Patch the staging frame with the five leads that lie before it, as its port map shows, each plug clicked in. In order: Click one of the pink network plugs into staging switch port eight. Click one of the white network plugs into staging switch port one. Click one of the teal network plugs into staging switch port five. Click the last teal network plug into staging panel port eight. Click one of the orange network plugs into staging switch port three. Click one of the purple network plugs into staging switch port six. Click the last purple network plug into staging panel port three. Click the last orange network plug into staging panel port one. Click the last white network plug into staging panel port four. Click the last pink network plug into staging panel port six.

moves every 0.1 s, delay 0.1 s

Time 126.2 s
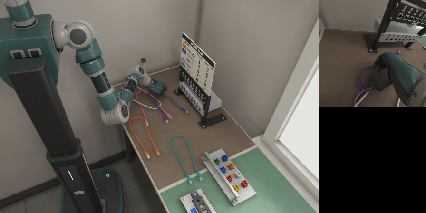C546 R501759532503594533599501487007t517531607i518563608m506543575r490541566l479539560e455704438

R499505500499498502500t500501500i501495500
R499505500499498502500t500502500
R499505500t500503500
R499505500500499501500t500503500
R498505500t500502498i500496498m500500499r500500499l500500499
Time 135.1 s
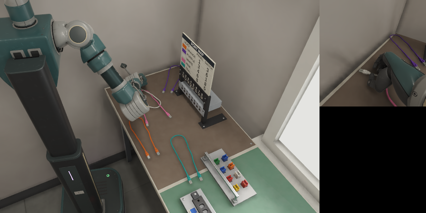C546 R465761550459584536566500575007t517531607i518563608m506543574r491540566l479539560e476693437

R495502503
R495501504
R495501503500499500500
R495501503500498499500
R495502503
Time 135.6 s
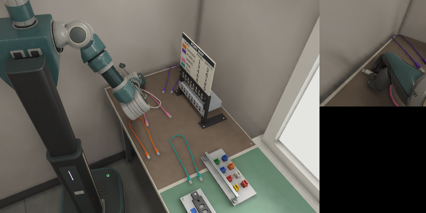C546 R462762551459584535565500576007t517531607i518563608m506543574r491540566l479539560e477693439

R495502503500499500500
R495502502500499500500
R496502503
R496504502500499499500
R496504502
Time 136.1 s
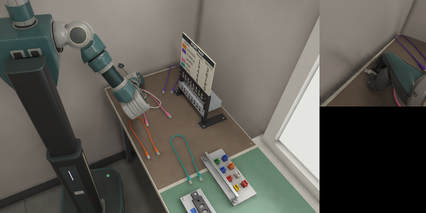C546 R461763553459584534563499578007t517531607i518563608m506543574r491540566l479539560e476694441

R497504501500499500500
R498505501
R499506500
R498505500
R498505499
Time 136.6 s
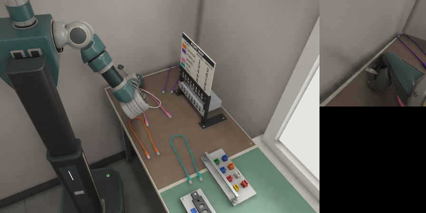C546 R460766553459585534562499578007t517531607i518563608m506543574r491540566l479539560e475696442

R499505499
R499505500
R499500500r499500500
hold
hold
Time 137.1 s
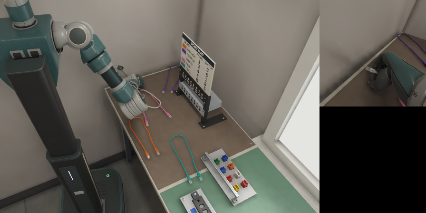C546 R460767553459585534562499578007t518531607i518563608m506543574r490540566l479539560e475696442

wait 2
Rr500500501l500499499
Rt500504500i500497501
Rt500505500i501495501
R499500499i501495500
Rt500501500i501494500
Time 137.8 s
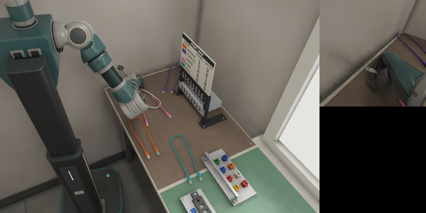C546 R460767554459585534562499578003t518534607i518561608m506543574r490540566l478539559e475696443

Rt501503497i501494497m500500499r500500499l501501500
Rt501512493i502487492m500500497r500500497l501501498
R499501500t502519489i503482488
Rt501514493i503487492m500500497r500500497l501500497
Rt501511494i502489493m500500497r500500497
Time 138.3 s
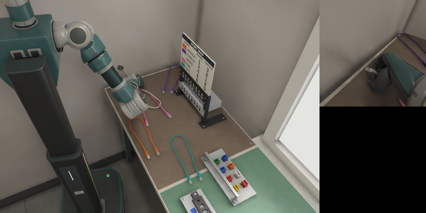C546 R460767553459585534562499578001t518534606i518558608m506543572r490540564l479539558e475696442

R498501500t501514493i503487492m500500497r500500497l500500498
Rt501516492i503485491m500500497r500500497l500500498
Rt502518490i504483489m500500497r500500497l500500498
R499501500t502520488i504481487m500500497r500501497l500501498
Rt503522486i505480485m500500497l500501498
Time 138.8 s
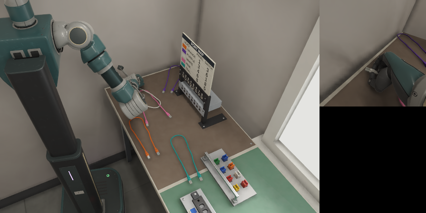C546 R460767553459585534562499578001t518534606i519558608m506543567r490540560l479540554e474696442

Rr500501498l500501498
Rm500501498r500501498
Rl500501499
hold
Rm500501499r500502499
R499500500
R500496498
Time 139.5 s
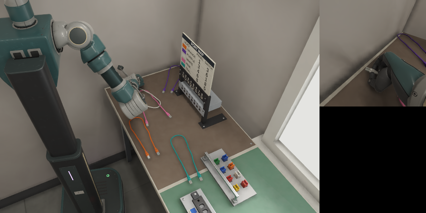C546 R459767554459585534562499578002t518534606i518558608m506545563r490542556l478542551e475696442

R503492496500501499500
R508488490500503498500t502517490i504483489
R512488485500504498500t501513493i503487492m500501499r499501499l500501499
R516491480500503499500t501510495i502489494
R519494479500503500500
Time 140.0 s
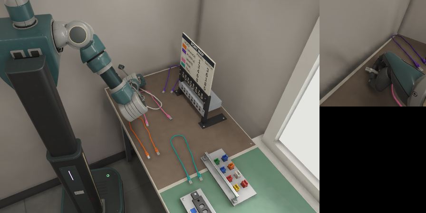C546 R464762549462586535565498576002t518534606i518558609m506546562r490544555l478542550e475694438

R520495478500503500500m500499501
R520497478
R519498477500502500500
R519499476500503500500
R519499476500503500500
